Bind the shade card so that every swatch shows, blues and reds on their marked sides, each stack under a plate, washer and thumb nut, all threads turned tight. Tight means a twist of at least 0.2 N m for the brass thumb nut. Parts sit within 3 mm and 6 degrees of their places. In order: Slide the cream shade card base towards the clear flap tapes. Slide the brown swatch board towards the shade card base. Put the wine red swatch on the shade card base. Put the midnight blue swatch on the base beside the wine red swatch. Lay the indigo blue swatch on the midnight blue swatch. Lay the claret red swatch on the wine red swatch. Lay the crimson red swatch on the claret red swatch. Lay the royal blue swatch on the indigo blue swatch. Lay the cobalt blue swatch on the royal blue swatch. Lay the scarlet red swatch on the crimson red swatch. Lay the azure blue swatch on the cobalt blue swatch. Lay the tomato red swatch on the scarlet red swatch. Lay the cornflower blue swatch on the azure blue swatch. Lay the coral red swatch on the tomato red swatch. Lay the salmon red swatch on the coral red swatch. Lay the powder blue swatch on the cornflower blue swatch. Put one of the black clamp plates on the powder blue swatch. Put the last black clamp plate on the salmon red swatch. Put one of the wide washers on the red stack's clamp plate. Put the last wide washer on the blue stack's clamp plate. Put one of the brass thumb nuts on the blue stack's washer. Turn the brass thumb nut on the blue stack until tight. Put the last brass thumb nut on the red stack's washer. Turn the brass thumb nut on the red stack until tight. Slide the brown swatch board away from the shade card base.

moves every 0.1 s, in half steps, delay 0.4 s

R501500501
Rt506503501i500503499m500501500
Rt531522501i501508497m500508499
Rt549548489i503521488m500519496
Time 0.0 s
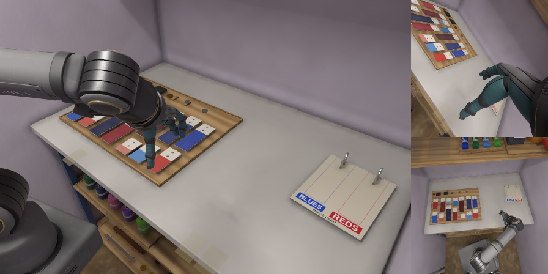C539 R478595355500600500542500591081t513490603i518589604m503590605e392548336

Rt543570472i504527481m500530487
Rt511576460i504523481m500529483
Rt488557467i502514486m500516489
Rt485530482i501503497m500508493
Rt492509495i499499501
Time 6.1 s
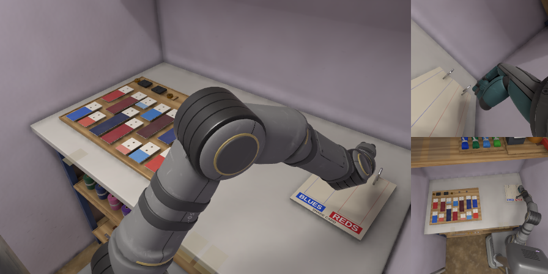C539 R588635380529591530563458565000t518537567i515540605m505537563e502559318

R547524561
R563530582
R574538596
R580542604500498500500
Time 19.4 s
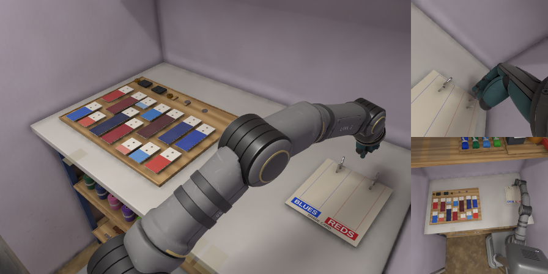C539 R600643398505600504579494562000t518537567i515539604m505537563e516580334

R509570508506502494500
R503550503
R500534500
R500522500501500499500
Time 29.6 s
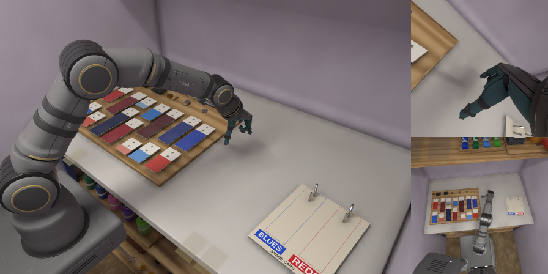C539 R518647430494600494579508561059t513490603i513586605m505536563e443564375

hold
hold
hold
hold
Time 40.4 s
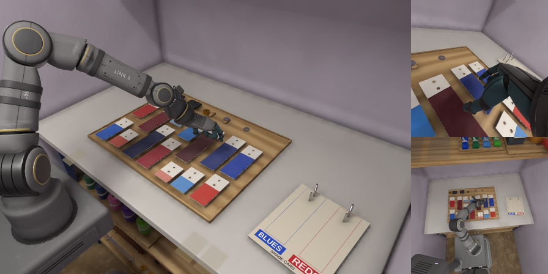C539 R496649431513594532593500462044t513501604i513578605m505536562e403563402

R482536513504520496500
R492528506
R497516503
hold
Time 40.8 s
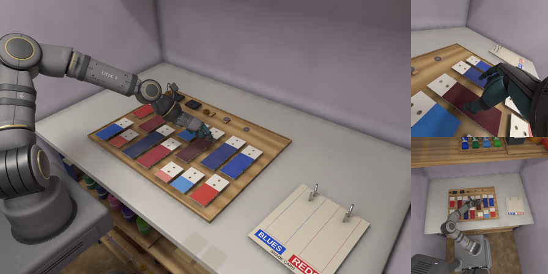C539 R489652436526591533580499440044t513501604i513578605m505536562e390573412

hold
hold
R501500499
hold
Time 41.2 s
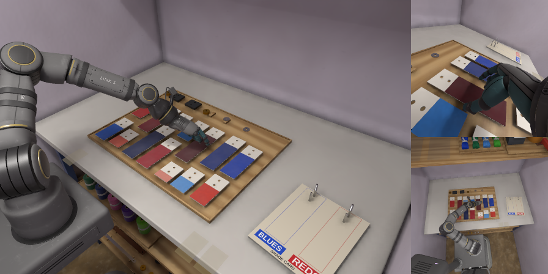C539 R488656438529590533576499435044t513501604i513578605m505536562e386580416

hold
hold
R503498497
hold
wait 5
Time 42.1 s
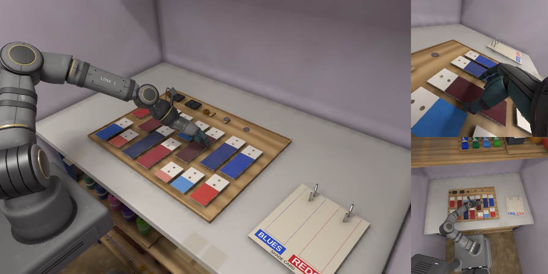C539 R488656437529590532576499435044t513501604i513578605m505536562e386580416

hold
R501510501
R503518500
R503526500
R501526499
R501524499
R501518499
hold
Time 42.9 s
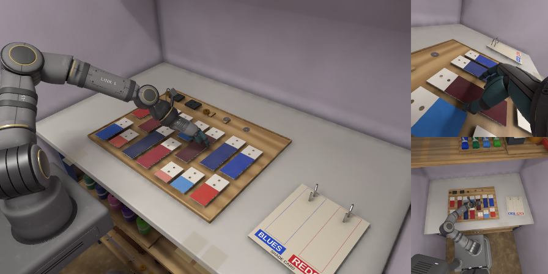C539 R488657437529590532576499435044t513501604i513578605m505536562e387580416

hold
R500502500
hold
hold
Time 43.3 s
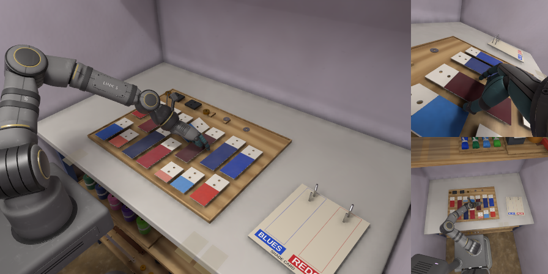C539 R488661437529590532576499435044t513501604i513578605m505536562e387582418

hold
hold
Rt500504500i500496500
Rt500507500i500494500
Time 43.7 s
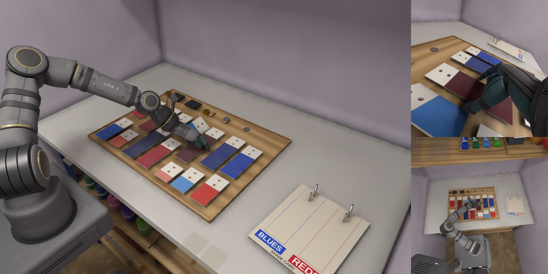C539 R488662437529590533576499435044t513501604i513578605m505536562e387582418

Ri500494500
Rt500505500i500494500
Rt500504500i500495500
Rt500501500i500497500
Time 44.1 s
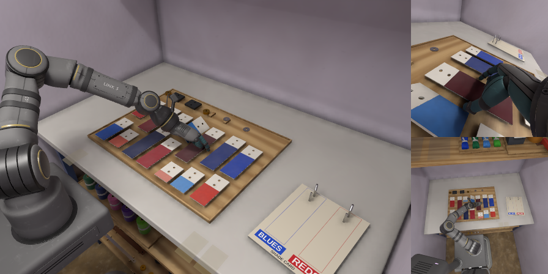C539 R488662437529590532576499435043t513502604i513577605m505536562e387582418

Rt500507500i500492500m500500499
Rt501513499i501487499m500500497
Rt501516499i501485499
Rt501517498i501484498m500500497
Rm500500497
hold
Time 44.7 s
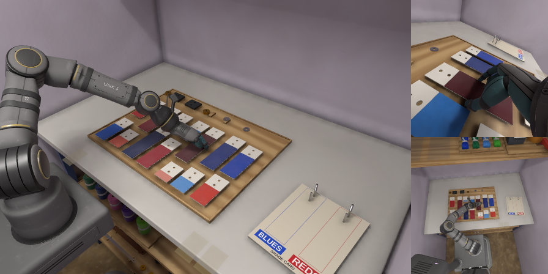C539 R488662437529590532576499435033t513508604i513570605m505537561e387582418

Ri501483498m500500497
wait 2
R503478497m500500498
R507454493500502500500
R521428479
R538418459m500501499
R562428435501502499500
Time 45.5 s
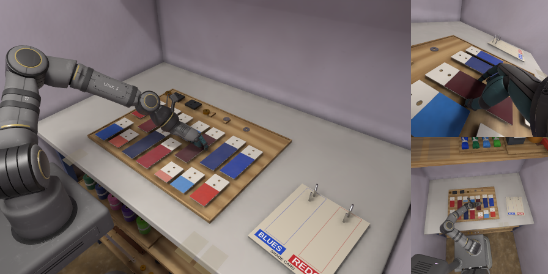C539 R488662437529590532576499435032t513509604i512570605m505537555e387582418

R580446411501504499500
R593470398
R600486388500504500500
R603494388500504500500
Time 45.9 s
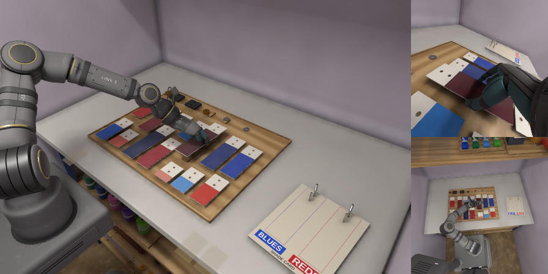C539 R490653435529590532576499435032t513509604i512570605m505537554e388578415

R604498386
R603498388501504499500
R603498385t500516498m500500499
R601498386501504499500
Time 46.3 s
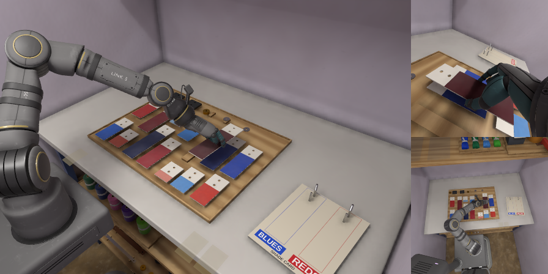C539 R503647421530590532575499433032t513509604i512570605m505538553e399570410

R603498385
R603498385501504499500
R603498385
R603498385501504499500
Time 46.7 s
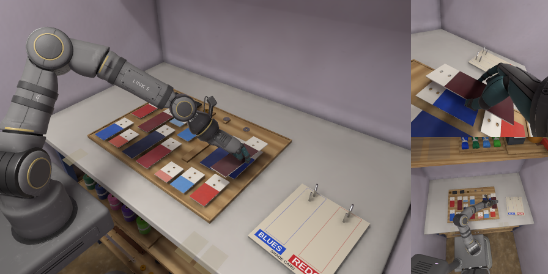C539 R519647403531590532573499432032t513509604i512570605m505538553e416567404

R603498385
R603498385501504499500
R601500384
R598500386501504499500
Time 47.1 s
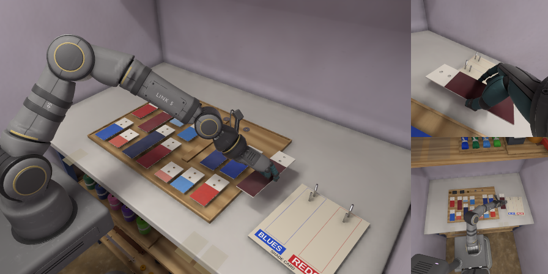C539 R535647386531589532572499431032t513509604i512570605m505538552e432568392

R593502392
R579506409501504499500
R562510429
R538514456500502497500
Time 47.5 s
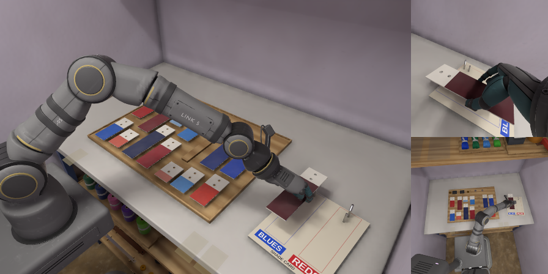C539 R551646368532589532571499430032t513509604i512570605m505538552e445573380

R521514479
R507514493
R503512500
hold
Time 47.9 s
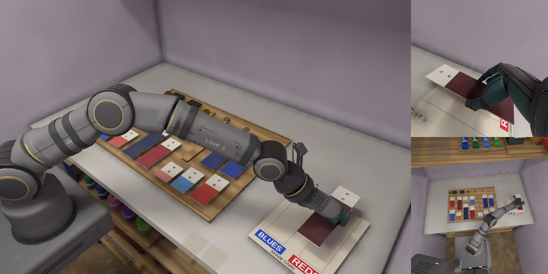C539 R565647353533589532570500428032t513509604i512570605m505538552e455584368

hold
hold
hold
hold
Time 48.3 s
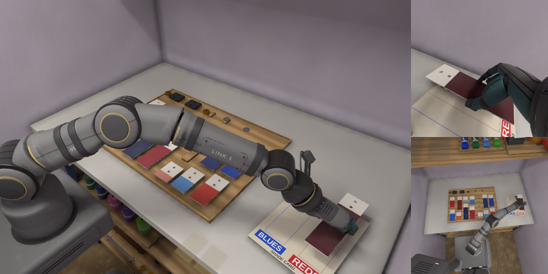C539 R568649350534589531570499428032t513509604i512570605m505538552e457588366

hold
R499498501
hold
hold
R499500501
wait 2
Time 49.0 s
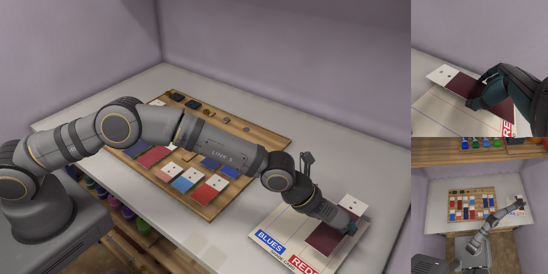C539 R568650350534589531570499428032t513509604i512570605m505538552e457588366

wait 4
R499500501
R497502503
R497504503500498497500
R499506501t499516498i502483498
R500508500
R501510501500500500500
R500508500
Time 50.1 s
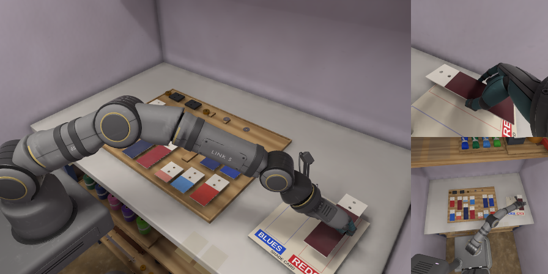C539 R567650351534589531570499428032t513509604i512570605m505538552e457588366

R500506500
R499504499t502516499
R497504500
R497504503
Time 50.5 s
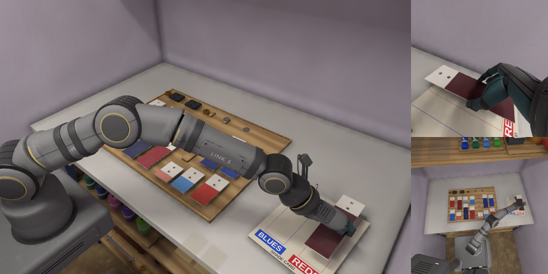C539 R567652351535588532570498429032t511509604i513570605m505538552e457588366

R497504503
R500504503
R500504500t503517498i501484498
R501504501
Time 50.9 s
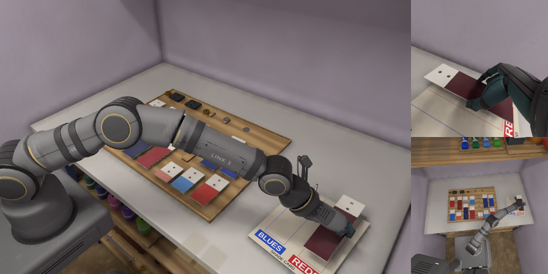C539 R567653351534588532570498429033t511508604i513569605m505538552e457588366

R500504500
R500504500
R500502500
hold
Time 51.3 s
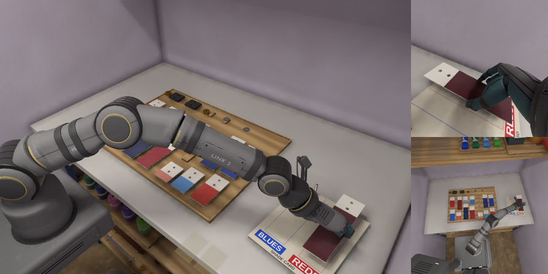C539 R567653351534588532570498429033t512508605i513569605m505538552e457588366

hold
hold
R501502501
R503508500
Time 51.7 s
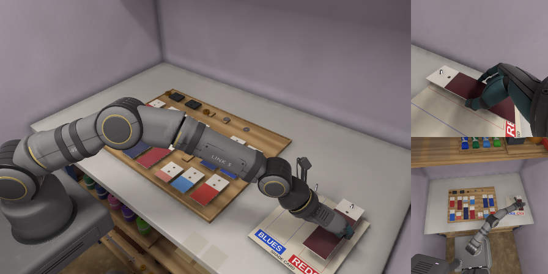C539 R567654351534588532570498429032t513508605i513569605m505538552e458589366

R503516500
R500524500
R500532500501500499500
R500536500
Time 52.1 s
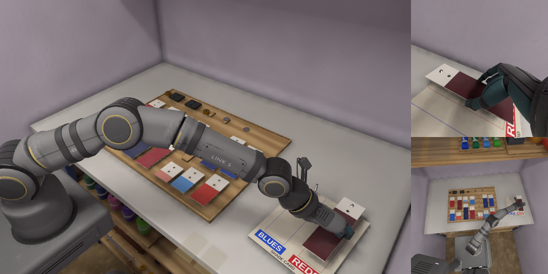C539 R567654351534588532570498429032t513508605i513569605m505538552e458589366

R500534500503500497500
R500526500504500496500
R499518501
hold
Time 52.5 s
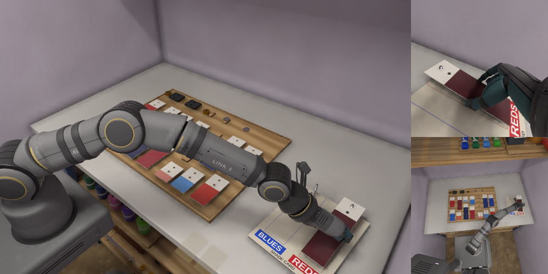C539 R567658351535588532570498429032t513508605i513569605m505538552e458591366

hold
hold
hold
hold
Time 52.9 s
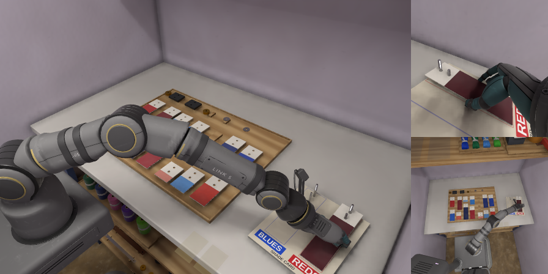C539 R567662351536587533570498429033t513508605i513569605m505538552e459592365

hold
Rt500508500i501492500
Rt501500500i500499500
Rt500499500i500501500
Rt500498500i500501500
Rt500498500i500502500
Rt500497500i500502500
Rt499493500i500506500m500499504
Rt499493500i500504500m500500505
Rt498493500m500500505
Rt498495499m500500505
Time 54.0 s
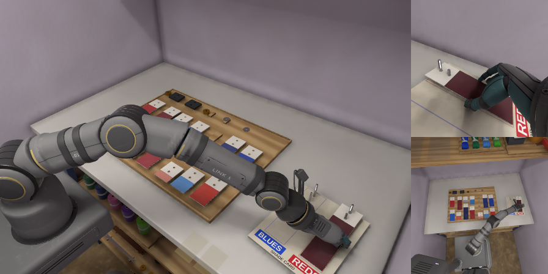C539 R567662351536587534570498429035t514507604i513572605m505538552e459592365

R500498500t498496499m500500505
R500492500t497497499
R500480500
R500468500t499501500m500500501
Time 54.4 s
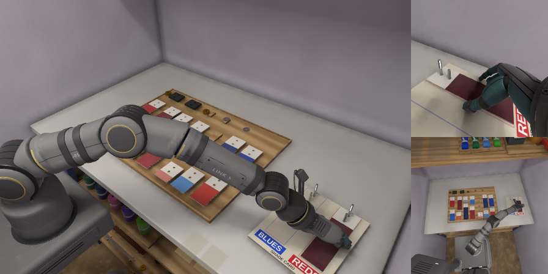C539 R567662351536587534570498429042t514502605i513577605m505537557e459592365

R499466501t501503501
hold
hold
hold
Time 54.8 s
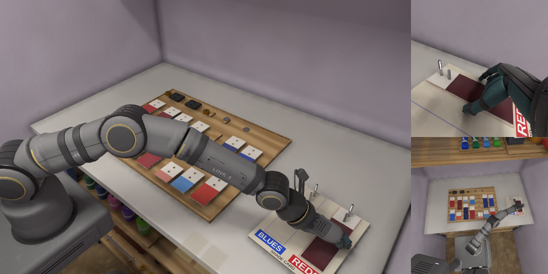C539 R567661351536587534570499429046t512498604i513577605m505537562e459592365

hold
hold
hold
R500498500
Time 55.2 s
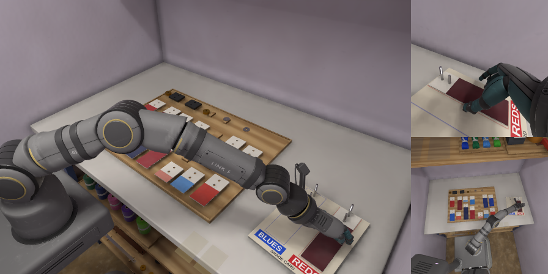C539 R567657351536587534570498429043t512501605i513577605m505537562e458590365

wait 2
R494478506i500498500
R485460513t500505500i500493500m500500499
R461446531499500501500t500499500i500499500m500500501
R435448551496500504500t500500499i500502500
R410460571494498506500t500499500m500500501
R393476583494498506500
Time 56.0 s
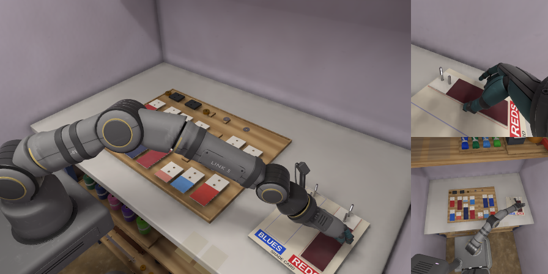C539 R567656351536587534570498429042t513502605i513576605m505537562e458589365

R384490588494498506500
R380496593496498507500
R380498593494498509500
R380500593494498509500
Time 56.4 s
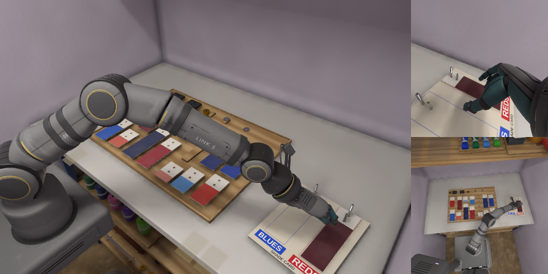C539 R557648359535588532570498429042t513502605i513576605m505537563e452578371

R379500591493498507500
R380500593493498507500
R380500593493498507500
R380500593494498506500
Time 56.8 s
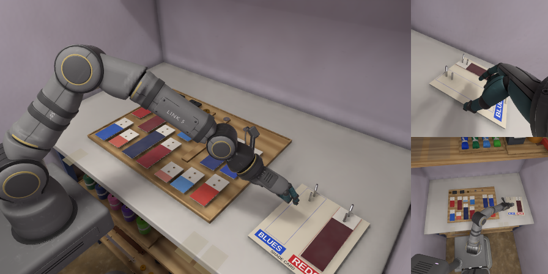C539 R539648373532590530571498430041t513503605i513576605m505537563e438568383

R380498593494498506500
R380498593494498506500
R380498593493498507500
R382498594493498507500e376518529
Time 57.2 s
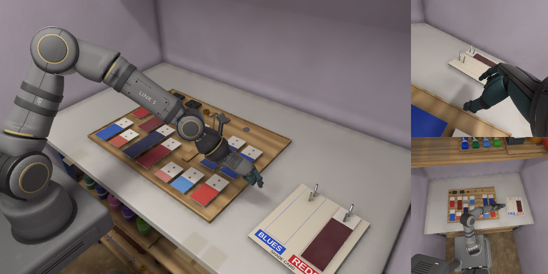C539 R520648387528592527572499431041t513503605i513576605m505537563e422564396

R383498593493498507500
R383498593494498506500
R382500591494498506500
R382500591494498506500
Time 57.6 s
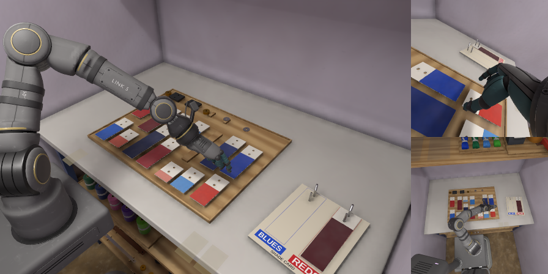C539 R501648401525594525573499432041t513503605i513576605m505537563e403565405

R382500591494498506500
R383500593493498507500
R384500591493498507500
R384504591493498507500
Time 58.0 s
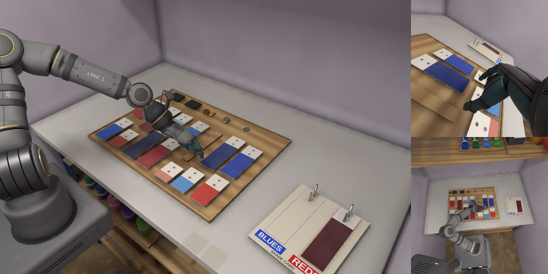C539 R482648415522595522574499432041t513503605i513576605m505537563e384568407

R387512588496498507500
R394524581496498507500
R418536563
R444546543
